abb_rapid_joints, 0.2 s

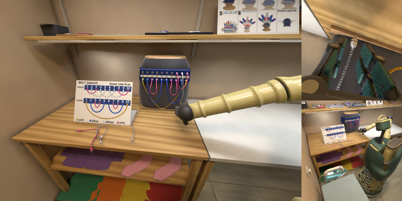R joints 143 51 31 133 -142 -67 -72, 728 -316 879, 83 -26 -50, 27 96 -5, 30. Torso joints 414. Head -9 28. Camera 141 -15 1290, 87 -14 -47, -16 -99 0
MoveAbsJ [143.1,50.7,31.3,132.9,-141.6,-67.0,-71.8], vmax, fine, tool0;
g_MoveTo 29.7;
Set_torso [413.8];
Set_head [-9.0,28.0];

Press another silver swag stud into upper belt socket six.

MoveAbsJ [141.8,49.2,31.0,131.9,-144.9,-68.3,-70.8], vmax, fine, tool0;
